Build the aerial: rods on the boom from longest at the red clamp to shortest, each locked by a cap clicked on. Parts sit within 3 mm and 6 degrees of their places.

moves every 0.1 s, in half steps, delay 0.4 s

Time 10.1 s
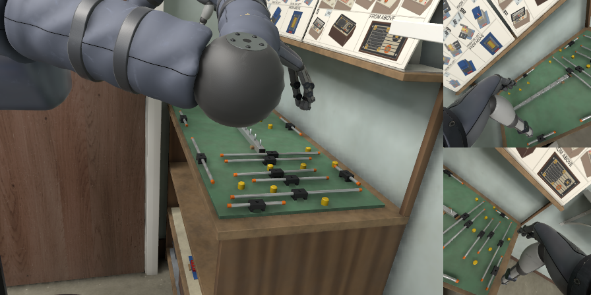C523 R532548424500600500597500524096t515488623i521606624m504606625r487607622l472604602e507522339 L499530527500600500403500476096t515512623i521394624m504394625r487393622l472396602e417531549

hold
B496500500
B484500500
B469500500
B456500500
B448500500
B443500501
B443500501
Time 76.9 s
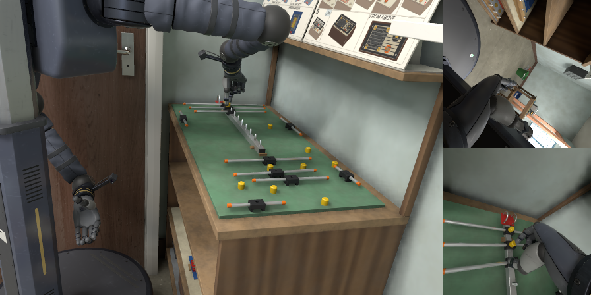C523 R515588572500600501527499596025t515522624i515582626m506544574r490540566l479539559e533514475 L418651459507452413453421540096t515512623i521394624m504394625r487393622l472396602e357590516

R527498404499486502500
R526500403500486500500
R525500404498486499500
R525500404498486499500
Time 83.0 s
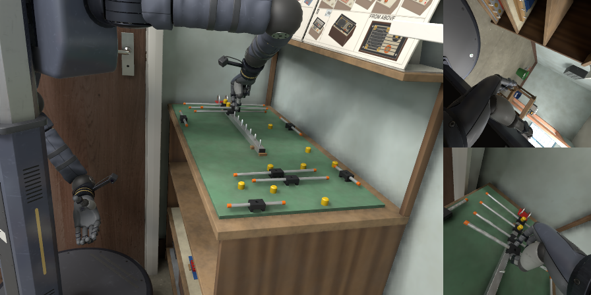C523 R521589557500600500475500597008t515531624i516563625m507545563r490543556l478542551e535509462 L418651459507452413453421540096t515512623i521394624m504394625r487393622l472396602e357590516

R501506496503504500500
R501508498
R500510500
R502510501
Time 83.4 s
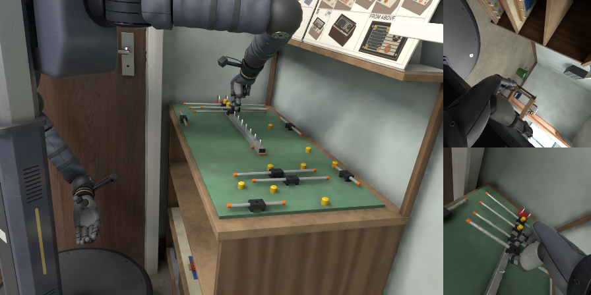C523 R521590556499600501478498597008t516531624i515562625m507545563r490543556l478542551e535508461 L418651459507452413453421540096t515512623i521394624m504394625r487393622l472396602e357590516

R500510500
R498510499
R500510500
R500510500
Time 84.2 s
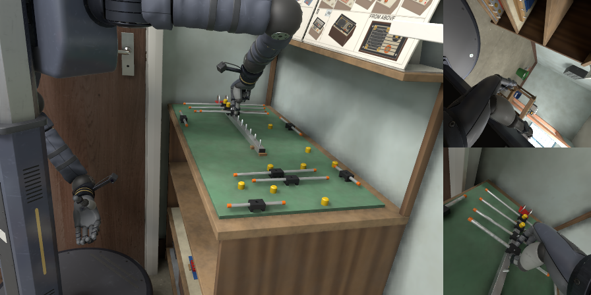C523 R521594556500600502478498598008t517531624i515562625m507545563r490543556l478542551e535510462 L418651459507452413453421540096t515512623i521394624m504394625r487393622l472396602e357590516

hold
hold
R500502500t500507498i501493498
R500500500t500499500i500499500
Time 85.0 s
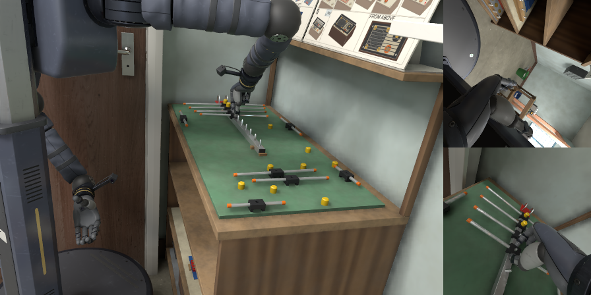C523 R521596556500600502478498598009t515531624i515564625m507545563r490543556l478542551e535511463 L418651459507452413453421540096t515512623i521394624m504394625r487393622l472396602e357590516

R500476500t500498500m500500502r500499502l500499501
R501464496i500501500m500499507r500496503l500500503
R505458469i500502500m500497505r500499505l500499504
R513458441m500499506r500499504l501497504
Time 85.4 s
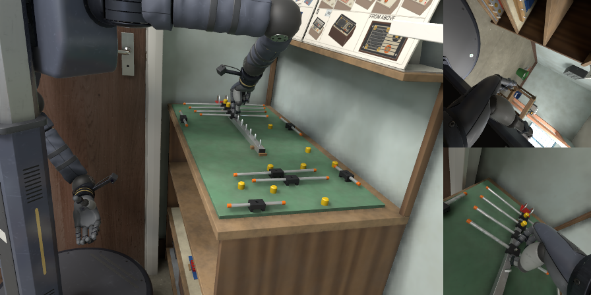C523 R521595556500600502478498598012t515528624i515566625m507545563r490543556l478542551e535510462 L418651459507452413453421540096t515512623i521394624m504394625r487393622l472396602e357590516

R519474415499498502500m500500505r500500506l501498505e496488416
R523490403
R522498398r500500504
R522500398498498499500m499500502l500500502
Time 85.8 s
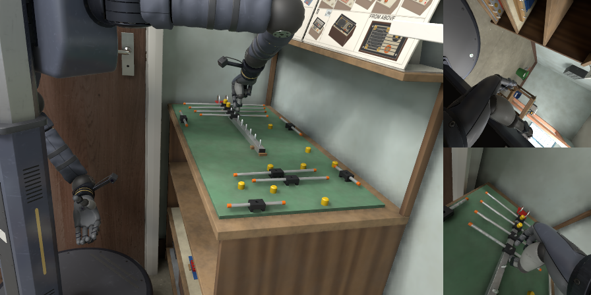C523 R523586550500600502478498598014t515526624i515567625m507543569r490541560l478540555e535507453 L418651459507452413453421540096t515512623i521394624m504394625r487393622l472396602e357590516

R522500398498496499500
R522500398499496502500m500500501
R522502398
R525502397499498502500
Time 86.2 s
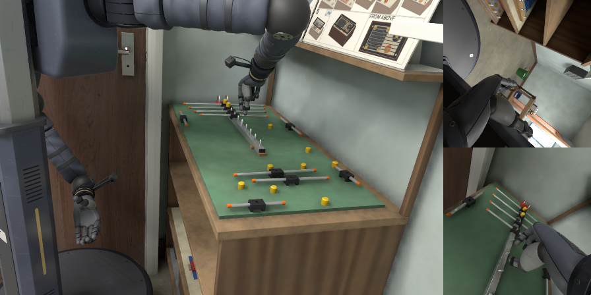C523 R528585525500600502477498597014t515526624i515568625m506543574r490540566l478539559e532507431 L418651459507452413453421540096t515512623i521394624m504394625r487393622l472396602e357590516

R525500397
R524500399498498499500
R524500399498496499500e444514435
R524500399
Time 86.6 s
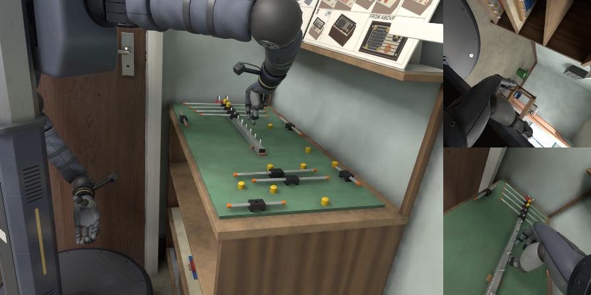C523 R533585506499600502475498597014t515526624i515568625m506543574r490540566l478539560e522510411 L418651459507452413453421540096t515512623i521394624m504394625r487393622l472396602e357590516

R524500399
R522500398497498500500
R525500397497496500500
R524504402e455510467
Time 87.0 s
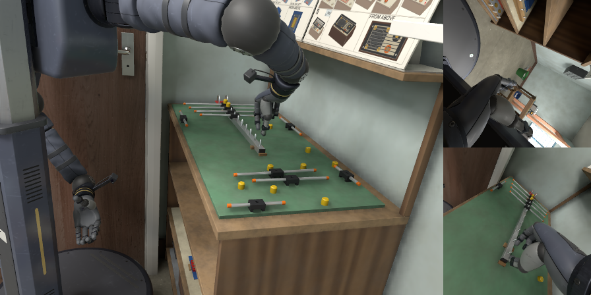C523 R538585480500600501473499596014t515526624i515568625m507543574r490540566l478539560e510512395 L418651459507452413453421540096t515512623i521394624m504394625r487393622l472396602e357590516

R519516415e466514478
R514528436
R509532464498498499500
R504528488
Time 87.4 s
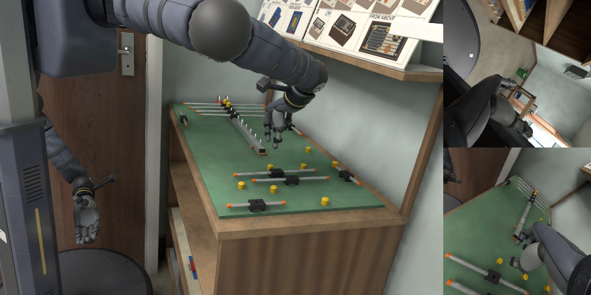C523 R543585461500600501472499596014t515526624i515568625m507543574r490540566l478539560e499514387 L418651459507452413453421540096t515512623i521394624m504394625r487393622l472396602e357590516

R502514501
hold
hold
hold
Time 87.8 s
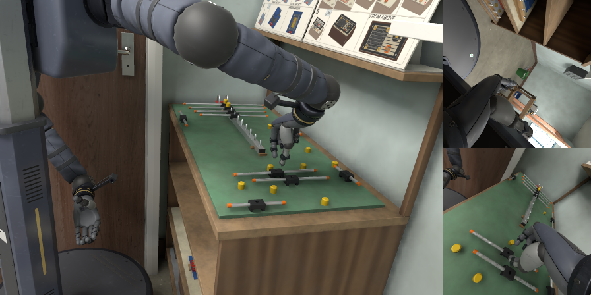C523 R545592452500600500471500596014t515526624i515568625m507543574r490540566l478539560e497515385 L418651459507452413453421540096t515512623i521394624m504394625r487393622l472396602e357590516

hold
hold
R499500502
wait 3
R500504497
R499510494
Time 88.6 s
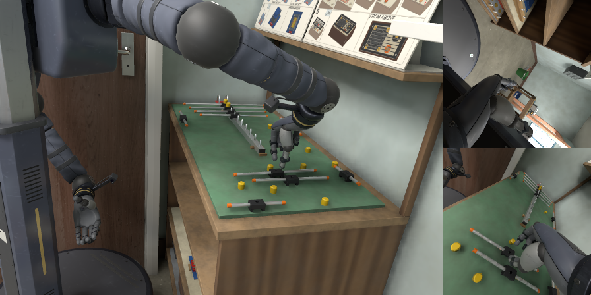C523 R545592452500600500471500596014t515526624i515568625m507543574r490540566l478539560e497515386 L418651459507452413453421540096t515512623i521394624m504394625r487393622l472396602e357590516

R501518496500502500500
R501522498
R500520500
R500518500
R500512500
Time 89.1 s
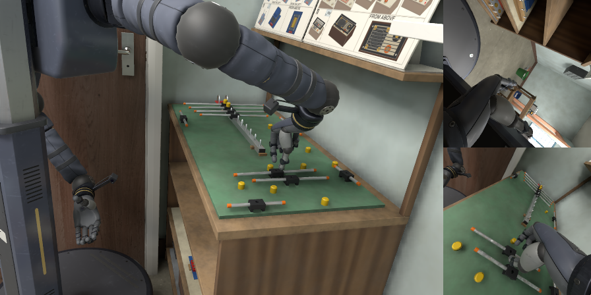C523 R545595451500600500472500596014t515526624i515568625m507543574r490540566l478539560e497516386 L418651459507452413453421540096t515512623i521394624m504394625r487393622l472396602e357590516

R498508499
hold
hold
hold
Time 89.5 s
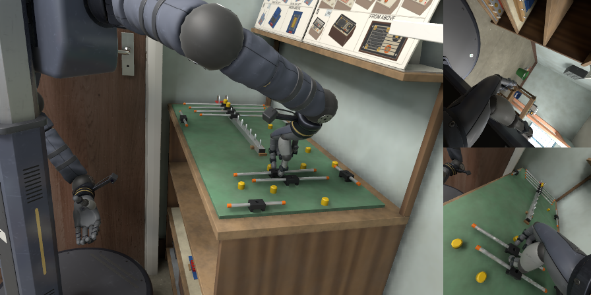C523 R545598451500600500472500596014t515526624i515568625m507543574r490540566l478539560e498516387 L418651459507452413453421540096t515512623i521394624m504394625r487393622l472396602e357590516

Rt500504500i500496500
hold
Ri500496500
Rt500503500i500496500
Rt500499500i500499500
Rt500506498i501494498m500500499r500500499l501500499
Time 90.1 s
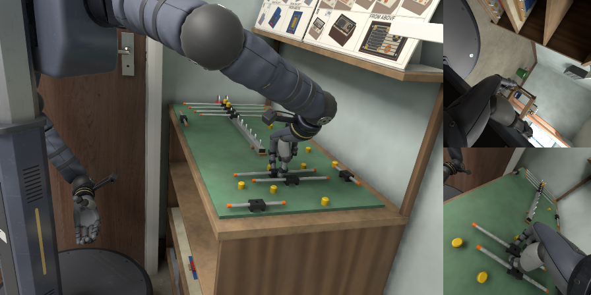C523 R545599451500600500472500596010t515529624i515566625m507543574r490540566l478539560e498516387 L418651459507452413453421540096t515512623i521394624m504394625r487393622l472396602e357590516

Rt501512496i502488496m500500497r500500497l501500497
Rt501516495i502486495
Rm500500497r500500497l501500497
Rt501514496i502486496m500500497r500500497l501500497
Rm500500497
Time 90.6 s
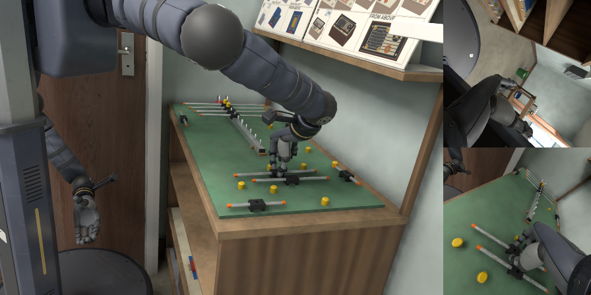C523 R545599451500600500472500596008t515530624i516563625m507543573r490540565l479539559e498516387 L418651459507452413453421540096t515512623i521394624m504394625r487393622l472396602e357590516

Rm500500497r500500497l500500498
R499490502m500500497l500500498
R499474502m500500497r500501497l500500498
R497456510
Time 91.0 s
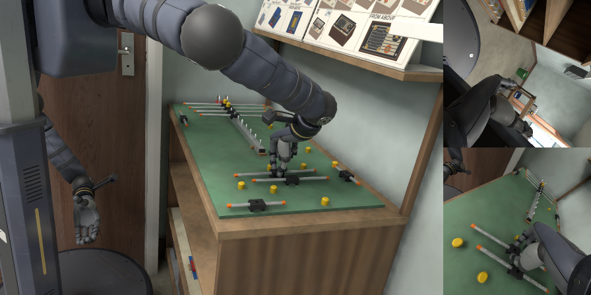C523 R545599451500600500472500596007t515531624i516563625m507543569r490540561l479539555e498516387 L418651459507452413453421540096t515512623i521394624m504394625r487393622l472396602e357590516

R493438530m500500497l500501499
R488442558t502514496m500501498r499501498l500501499
R481466585
R477488600
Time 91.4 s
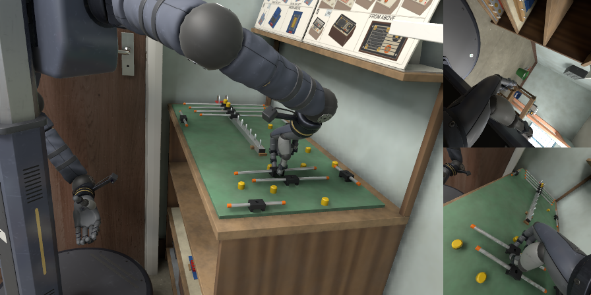C523 R544593452500600500472500596007t515531624i516563625m507543566r490541558l479539553e497515386 L418651459507452413453421540096t515512623i521394624m504394625r487393622l472396602e357590516

R478496605502502501500m500501499r500502499l500501499
R476498606
R474500605500502500500
R474500605
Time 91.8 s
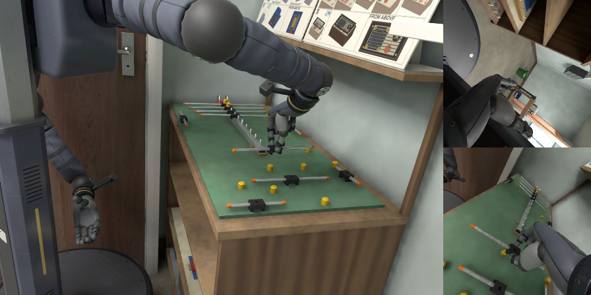C523 R541585468500600500472500596008t515531624i516563625m507544563r490542556l478540552e503513389 L418651459507452413453421540096t515512623i521394624m504394625r487393622l472396602e357590516

R477498604
R477500604
R477500604500502500500
R477500604
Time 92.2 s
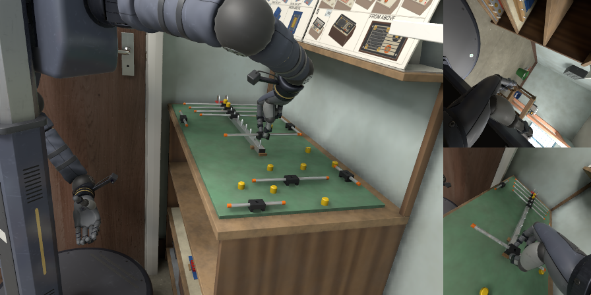C523 R536585491500600500473500596008t516531624i516563625m507545563r490543556l478541551e515510401 L418651459507452413453421540096t515512623i521394624m504394625r487393622l472396602e357590516

R477498604501502498500e545488592
R477498604503502500500e536484597 Le500500500
R477500604
R477504597500502500500
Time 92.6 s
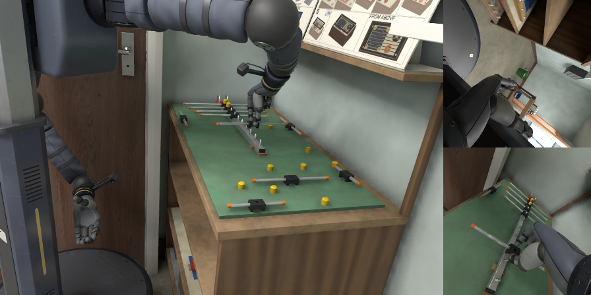C523 R531585511499600499474500596008t516531624i516563625m507545563r490543556l478541551e527509419 L418651459507452413453421540096t515512623i521394624m504394625r487393622l472396602e357590516

R478508588
R485514565
R493518534
R499516509
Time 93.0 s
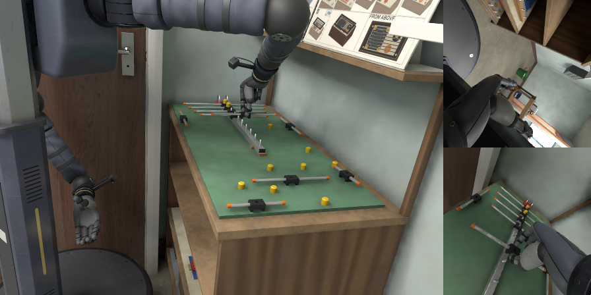C523 R526586537499600500475500597008t516531624i516563625m507545563r490543556l478541551e534507441 L418651459507452413453421540096t515512623i521394624m504394625r487393622l472396602e357590516

hold
hold
R500500500501500498500
hold
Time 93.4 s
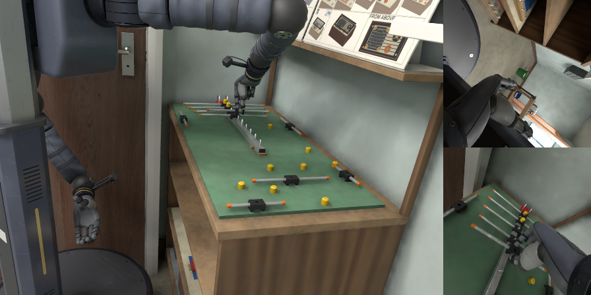C523 R524589546499600499475500597008t516531624i516563625m507545563r490543556l478541551e535508451 L418651459507452413453421540096t515512623i521394624m504394625r487393622l472396602e357590516

hold
R501500498502502501500
hold
R500504497502502501500
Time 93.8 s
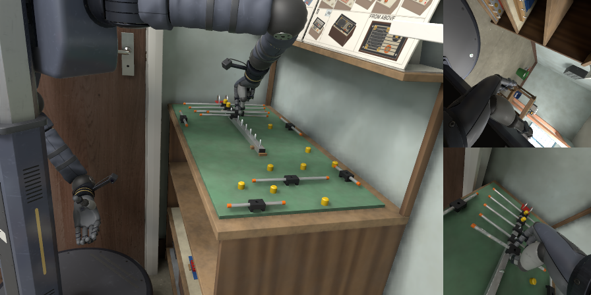C523 R524589546500600500475500597008t516531624i516563625m507545563r490543556l478541551e535508451 L418651459507452413453421540096t515512623i521394624m504394625r487393622l472396602e357590516

R498506499
R498510499
R500510500
R500510500
